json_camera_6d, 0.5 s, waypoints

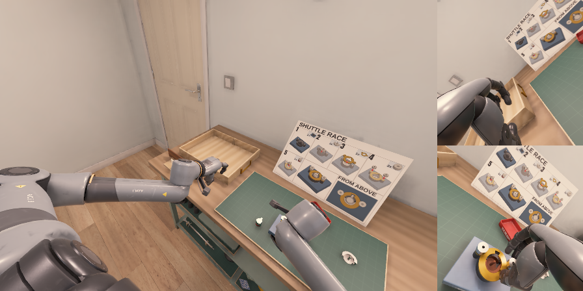R 284 290 575, 0 82 57, 78 -36 52, 30, tips 16 24 123, 26 70 125, 6 70 125, -13 40 67. L -9 132 708, 12 58 81, -64 66 -38, 20, tips 17 -21 108, 26 -72 109, 6 -44 75, -13 -40 66. Camera 1440, 0 -82 -57
{"right": {"position": [0.284, 0.290, 0.575], "rotation": [-0.631, -0.448, 0.634, 0.776, -0.360, 0.518], "gripper": 0.030, "thumb": [0.016, 0.024, 0.123], "index": [0.026, 0.070, 0.125], "middle": [0.006, 0.070, 0.125], "ring": [-0.013, 0.040, 0.067]}, "left": {"position": [-0.009, 0.132, 0.708], "rotation": [0.757, 0.473, -0.450, -0.643, 0.664, -0.383], "gripper": 0.020, "thumb": [0.017, -0.021, 0.108], "index": [0.026, -0.072, 0.109], "middle": [0.006, -0.044, 0.075], "ring": [-0.013, -0.040, 0.066]}}

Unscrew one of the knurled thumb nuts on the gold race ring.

{"right": {"position": [0.288, 0.292, 0.569], "rotation": [-0.620, -0.447, 0.645, 0.785, -0.358, 0.507], "gripper": 0.015, "thumb": [0.017, 0.031, 0.124], "index": [0.025, 0.062, 0.125], "middle": [0.006, 0.062, 0.125], "ring": [-0.013, 0.040, 0.066]}, "left": {"position": [-0.009, 0.131, 0.708], "rotation": [0.757, 0.473, -0.450, -0.643, 0.663, -0.384], "gripper": 0.021, "thumb": [0.017, -0.021, 0.108], "index": [0.026, -0.072, 0.109], "middle": [0.006, -0.044, 0.075], "ring": [-0.013, -0.040, 0.066]}}
